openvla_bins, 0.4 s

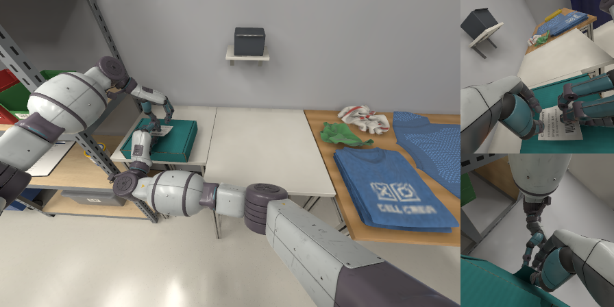R -322 -84 728, 10 -42 90, 8 -90 -42, 13, tips 21 42 153, 30 75 155, 6 75 154. L -312 -153 778, 0 66 75, -94 24 -22, 18, tips 21 -39 153, 30 -77 155, 6 -77 154. Base. Head 0 48. Camera 584, 0 -67 -74

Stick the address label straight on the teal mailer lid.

128 130 129 128 128 128 28 128 128 128 128 128 128 128 128 128 128 131 129 128 128 128 39 128 128 128 128 128 128 128 128 128 128 128 128 128 128
